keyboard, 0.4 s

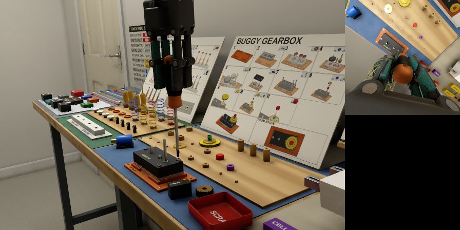R -5 90 663, 0 100 0, 78 0 -62, 30. Camera 291, -1 24 97, 100 6 0

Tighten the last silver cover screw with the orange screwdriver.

> f4 w1 q25 x9
